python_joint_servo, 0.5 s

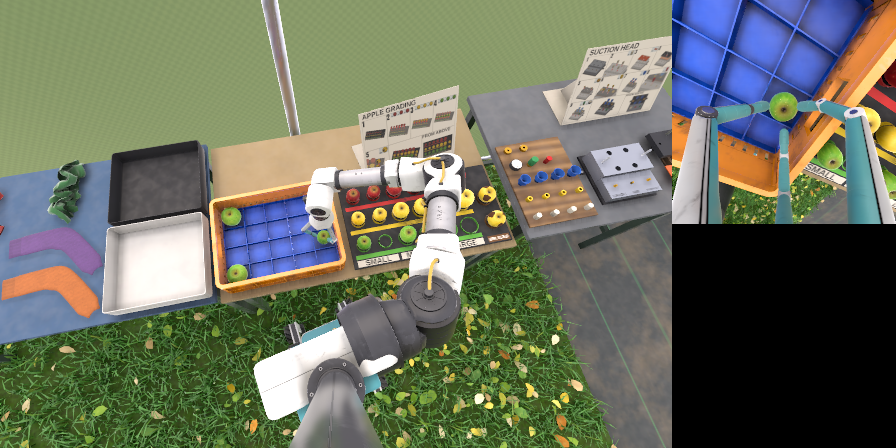R joints 67 43 -100 98 -112 69 -17, 426 -142 83, 0 0 -100, -21 -98 0, 48, tips 0 -32 198, 26 15 198, -25 15 198. Torso joints 493. Base. Camera 29 -30 1252, 33 -14 -93, -39 -92 0
arm.servo_j([1.169, 0.747, -1.737, 1.715, -1.955, 1.197, -0.290])
arm.gripper.move(0.048)
arm.move_thumb(0.000, -0.032, 0.198)
arm.move_index(0.026, 0.015, 0.198)
arm.move_middle(-0.025, 0.015, 0.198)
torso.move(0.493)
base.move(0.000, 0.000, 0.000)

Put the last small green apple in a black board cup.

arm.servo_j([1.107, 0.715, -1.751, 1.635, -1.996, 1.131, -0.307])
arm.gripper.move(0.062)
arm.move_thumb(0.000, -0.037, 0.200)
arm.move_index(0.032, 0.018, 0.200)
arm.move_middle(-0.033, 0.018, 0.200)
